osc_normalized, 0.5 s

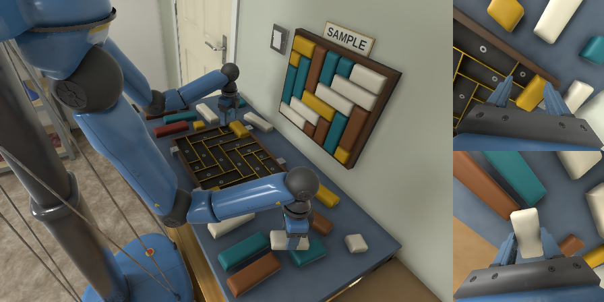R 453 -428 88, 6 -4 -100, 47 88 -1, 48. L 569 173 75, 2 0 -100, 90 43 2, 64. Base. Camera 99 -677 741, 36 66 -66, 89 -45 4

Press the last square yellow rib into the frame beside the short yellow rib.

[0.352, 0.665, -0.011, 0.070, 0.017, -0.562, 0.19, -0.248, 0.182, 0.000, -0.016, -0.020, 0.546, -0.35, 0.000, 0.000, 0.000]
